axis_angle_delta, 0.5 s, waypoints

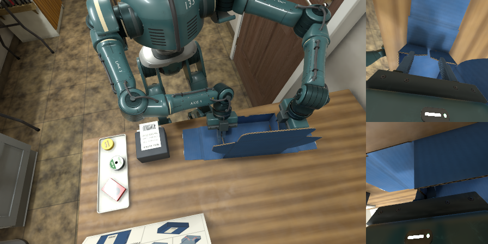R 474 59 827, 49 -13 -86, 25 97 0, 2. L 522 279 884, 0 1 -100, 97 -25 -1, 62. Base. Camera 691 -132 1544, -44 9 -90, 32 94 -6

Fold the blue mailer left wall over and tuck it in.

right position: 0.1 0.0 -0.2; rotation: -0.94 0.31 -0.13 0.5; gripper: 0.0
left position: -1.5 2.4 2.5; rotation: -0.20 -0.13 0.97 9.6
base: 0.0 0.0 0.0
